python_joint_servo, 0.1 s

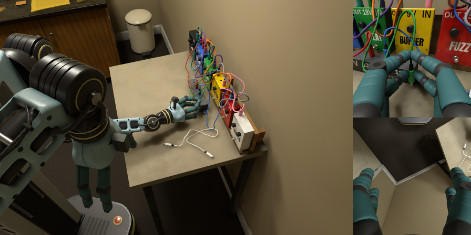R joints 123 21 -92 92 121 -98 -18, 411 -31 445, 0 0 -100, 0 100 0, 112, tips 19 -66 131, 19 66 131, -19 66 131, -19 -66 131. L joints -2 -10 33 81 -135 -17 -140, 485 502 58, 71 70 -10, 70 -71 0, 0, tips 19 4 132, 19 -8 133, -19 -12 131, -19 10 131. Torso joints 757. Base. Camera 601 -224 888, -17 60 -78, 97 23 -4
right.servo_j([2.142, 0.370, -1.611, 1.602, 2.111, -1.717, -0.309])
right.gripper.move(0.112)
right.move_thumb(0.019, -0.066, 0.131)
right.move_index(0.019, 0.066, 0.131)
right.move_middle(-0.019, 0.066, 0.131)
right.move_ring(-0.019, -0.066, 0.131)
left.servo_j([-0.042, -0.179, 0.573, 1.421, -2.353, -0.290, -2.445])
left.gripper.move(0.000)
left.move_thumb(0.019, 0.004, 0.132)
left.move_index(0.019, -0.008, 0.133)
left.move_middle(-0.019, -0.012, 0.131)
left.move_ring(-0.019, 0.010, 0.131)
torso.move(0.757)
base.move(0.000, 0.000, 0.000)

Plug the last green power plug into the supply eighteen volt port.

right.servo_j([2.141, 0.366, -1.612, 1.596, 2.110, -1.718, -0.311])
left.servo_j([-0.021, -0.165, 0.580, 1.399, -2.350, -0.285, -2.447])
left.move_thumb(0.019, -0.001, 0.130)
left.move_index(0.019, -0.001, 0.131)
left.move_middle(-0.019, -0.008, 0.130)
left.move_ring(-0.019, 0.006, 0.131)
